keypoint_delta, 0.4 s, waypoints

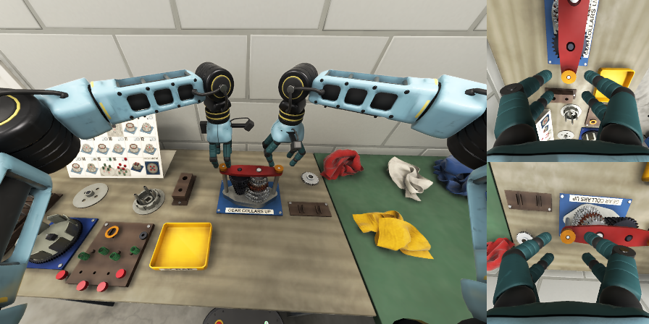R 116 345 363, 0 100 0, -100 0 -4, 46, tips 19 -31 131, 19 31 131, -19 31 131, -19 -31 131. L -64 345 370, 0 100 0, 1 0 -100, 45, tips 19 31 131, 19 -31 131, -19 -31 131, -19 31 131. Base. Head -2 45. Camera 561, 0 70 71, 100 0 0

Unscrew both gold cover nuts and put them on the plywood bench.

R500506499485499503518500498t500512500i500488500m500488500r500512500 L500502501497500515503500484t500489501i500512500m500512500r500488500 B501501500
